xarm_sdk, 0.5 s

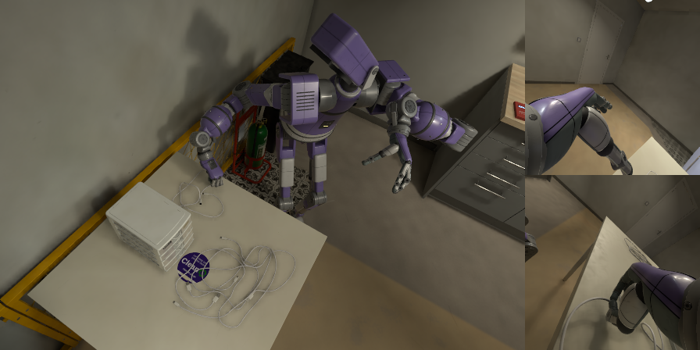R 94 -495 20, 15 -12 -98, 86 51 7, 0, tips 17 40 107, 19 52 109, 6 43 71, -10 41 62. L 467 -56 499, 34 -75 -57, -92 -40 -1, 96, tips 15 12 123, 21 -106 124, 4 -106 125, -13 -107 122. Camera 902 -626 1231, -54 24 -80, 25 96 12
right.set_servo_cartesian([94.2, -495.3, 19.9, 176.1, 10.2, 119.8])
right.set_gripper_position(0)
right.move_thumb(17.4, 39.8, 107.0)
right.move_index(18.9, 52.2, 108.9)
right.move_middle(6.5, 43.3, 70.6)
right.move_ring(-9.9, 40.6, 62.3)
left.set_servo_cartesian([466.7, -56.1, 499.2, -178.6, -55.3, -67.6])
left.set_gripper_position(850)
left.move_thumb(15.1, 12.0, 123.1)
left.move_index(21.1, -105.6, 124.2)
left.move_middle(4.0, -106.2, 125.3)
left.move_ring(-12.5, -106.9, 121.5)

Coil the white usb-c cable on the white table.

right.set_servo_cartesian([125.6, -539.7, 32.4, 175.9, 10.3, 100.7])
right.set_gripper_position(3)
right.move_thumb(17.5, 44.6, 104.2)
right.move_index(19.9, 46.9, 105.0)
right.move_middle(6.6, 43.4, 65.7)
right.move_ring(-9.9, 41.2, 58.4)
left.set_servo_cartesian([466.8, -56.3, 499.1, -178.7, -55.3, -67.6])
